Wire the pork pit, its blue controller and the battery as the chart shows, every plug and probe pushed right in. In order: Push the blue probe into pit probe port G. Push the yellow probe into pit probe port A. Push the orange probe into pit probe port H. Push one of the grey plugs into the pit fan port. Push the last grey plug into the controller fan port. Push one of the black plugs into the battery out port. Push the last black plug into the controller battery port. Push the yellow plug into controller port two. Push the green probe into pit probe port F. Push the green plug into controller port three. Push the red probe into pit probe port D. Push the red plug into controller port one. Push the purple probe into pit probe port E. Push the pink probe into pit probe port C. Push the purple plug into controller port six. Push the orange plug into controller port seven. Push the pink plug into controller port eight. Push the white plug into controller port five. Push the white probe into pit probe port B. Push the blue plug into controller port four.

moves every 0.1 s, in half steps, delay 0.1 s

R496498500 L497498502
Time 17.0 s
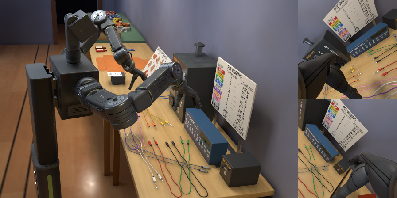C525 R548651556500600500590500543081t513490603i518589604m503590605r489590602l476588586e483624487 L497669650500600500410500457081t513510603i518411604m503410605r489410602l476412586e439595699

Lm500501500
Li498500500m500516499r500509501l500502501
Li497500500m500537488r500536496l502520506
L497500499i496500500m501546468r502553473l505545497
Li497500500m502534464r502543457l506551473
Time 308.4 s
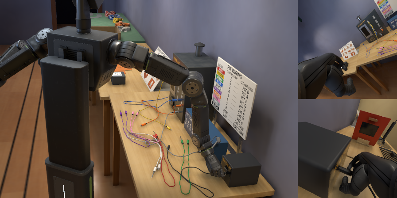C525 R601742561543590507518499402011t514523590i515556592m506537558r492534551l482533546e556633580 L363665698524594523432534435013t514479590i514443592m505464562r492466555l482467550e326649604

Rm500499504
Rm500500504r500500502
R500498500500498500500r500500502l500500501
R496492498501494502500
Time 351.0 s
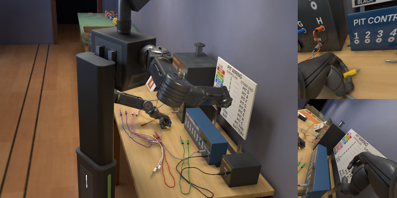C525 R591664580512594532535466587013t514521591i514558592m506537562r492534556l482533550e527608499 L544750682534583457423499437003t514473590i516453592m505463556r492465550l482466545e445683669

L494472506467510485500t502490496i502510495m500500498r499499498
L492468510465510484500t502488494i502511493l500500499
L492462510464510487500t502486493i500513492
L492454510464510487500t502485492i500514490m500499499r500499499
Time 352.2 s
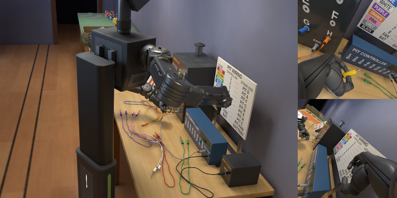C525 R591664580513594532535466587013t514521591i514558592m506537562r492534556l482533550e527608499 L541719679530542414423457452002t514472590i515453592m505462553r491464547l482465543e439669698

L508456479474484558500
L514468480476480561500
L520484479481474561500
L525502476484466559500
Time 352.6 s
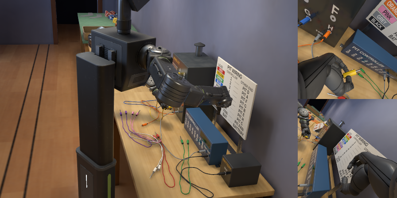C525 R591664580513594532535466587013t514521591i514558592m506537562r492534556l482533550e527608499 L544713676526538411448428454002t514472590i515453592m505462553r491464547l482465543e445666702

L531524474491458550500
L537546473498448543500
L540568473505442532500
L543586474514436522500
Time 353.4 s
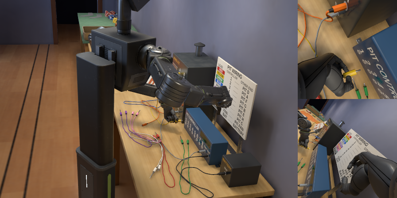C525 R591664580513594531535466587013t514521591i514558592m506537562r492534556l482533550e527608499 L558736669559553439507421439002t514472590i515453592m505462553r491464547l482465543e461675685

L513538494507478503500
hold
hold
Lt503487494i503512493m500500499r500500499
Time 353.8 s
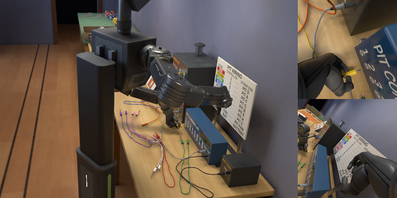C525 R591664580512594531535466587013t514521591i514558592m506537562r492534556l482533550e527608499 L560741669564556446514423437002t514472590i515453592m505462553r491464547l482465543e463677681

Lt502492497i502508496l500499499
hold
L503500501500498504500
L509502504499498510500i500509495
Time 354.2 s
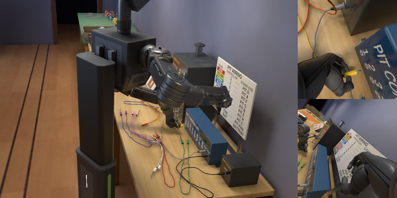C525 R591664580512594532535466587013t514521591i514558592m506537562r492534556l482533550e527608499 L560741669563556447515424437002t514473591i518453593m505462552r491464547l481464542e464677680

L516502507497498514500
L519502507495500519500e549482503
L515500505496500516500e543484505
Lt502490496i502510494
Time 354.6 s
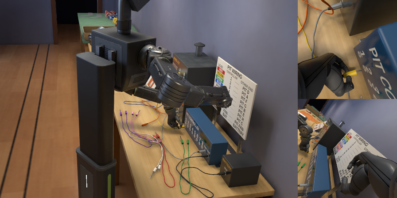C525 R591665580513594532535466587013t514521591i514558592m506537562r492534556l482533550e527608499 L563742670559560446522424439003t514473591i516453593m505462552r491464546l481464542e471674680

L501498502t502491496i502509495
L498498501
hold
hold
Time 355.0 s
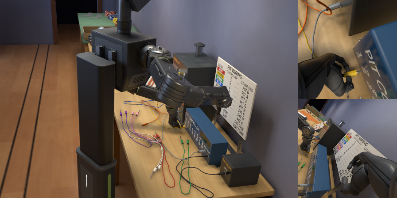C525 R591664580513594532535466587013t514521591i514558592m506537562r492534556l482533550e527608499 L564742670557561446524424439002t514473591i519453593m505462552r491464546l481464542e472674681

L500498500499496503500
L500498500499492505500
L500498500498488508500
L500498500497486511500
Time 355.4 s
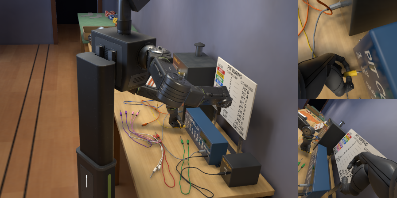C525 R591665580512594532535466587013t514521591i514558592m506537562r492534556l482533550e527608499 L564742670558562447528424441002t514473591i519453593m505462552r491464546l481464542e473674680

L504498500
L505498501499492505500
L507498500
L505498501
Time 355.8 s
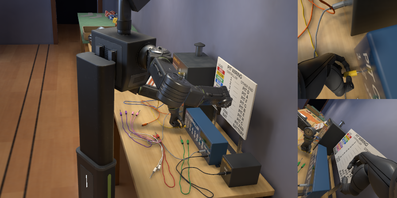C525 R591664580513594532535466587013t514521591i514558592m506537562r492534556l482533550e527608499 L565742670558564450534425443002t514473591i519453593m505462552r491464546l481464542e476673679

hold
Lt502490496i498510494
Lt502488495i498511493m500500501
Lt503487494i499513492
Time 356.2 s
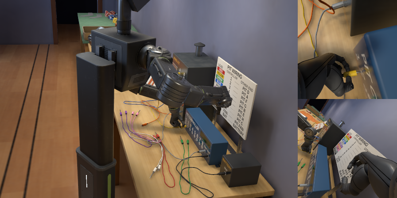C525 R591664580513594532535466587013t514521591i514558592m506537562r492534556l482533550e527608499 L566742670558564450534425443002t513472591i518453593m505462552r491464547l481464542e476673679

Lt503488494i500512492
Lt503491496i500509495
hold
L498500501492500498500
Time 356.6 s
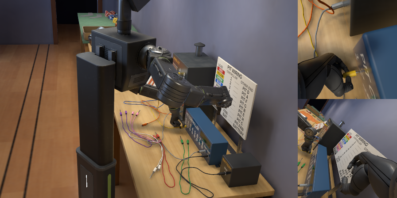C525 R591664580512594532535466587013t514521591i514558592m506537562r492534556l482533550e527608499 L566742670558564450534425443002t512473590i516453592m505462553r491464546l481464542e476673679

L501500502476500496500
L504500502464500494500
L505500504457500491500t503490496i502510494
Lt504488495i502512493
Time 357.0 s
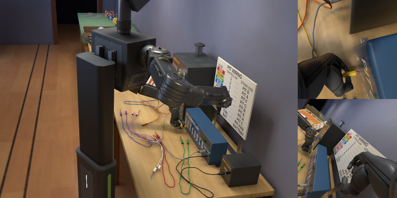C525 R591664580513594532535466587013t514521591i514558592m506537562r492534556l482533550e527608499 L566742670560554440532416456002t512472590i515453592m505462553r491464546l481464542e477672679

L502496503496500498500t504487494i503513492
L503496501524500504500t505485493i503514491
L504496500540500508500t505484491i503516489
L506496499547500511500t505482490i504517488
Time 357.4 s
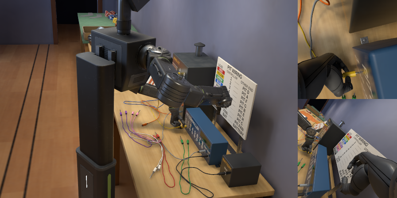C525 R591664580513594532535466587013t514521591i514558592m506537562r492534556l482533550e527608499 L566742670559557443532418452002t511472590i516453592m505462553r491464546l481464542e477672679

L507496500548500510500
hold
L504498500504500500500
L504500500475500494500
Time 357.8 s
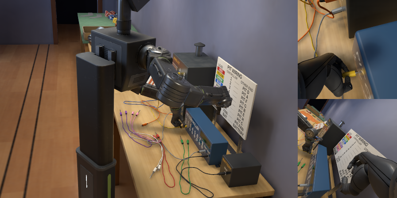C525 R591664580513594532535466587013t514521591i514558592m506537562r492534556l482533550e527608499 L567742671556569455536430438001t511472590i515454592m505462553r491464546l481464542e479672677

L504502502459500490500
L504500502453500489500
L504500502453500489500
hold
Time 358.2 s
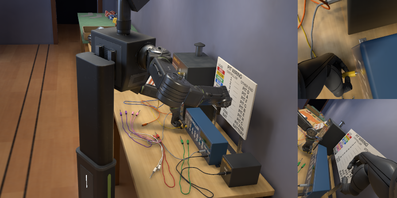C525 R591664580513594532535466587013t514521591i514558592m506537562r492534556l482533550e527608499 L567742670560554440532416456001t510472590i516454592m505462553r491464546l481464542e478672678

L505498501497500499500
L507496500524500504500
L507494500540500508500
L507496500539500507500
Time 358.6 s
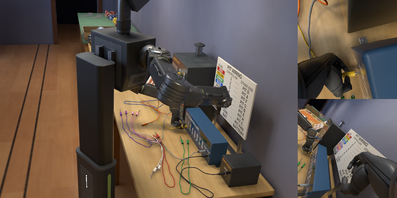C525 R591664580513594532535466587013t514521591i514558592m506537562r492534556l482533550e527608499 L567742670559557443533418452001t510472590i516454592m505462553r491464546l481464542e478672678

hold
L505496501513500502500
hold
hold
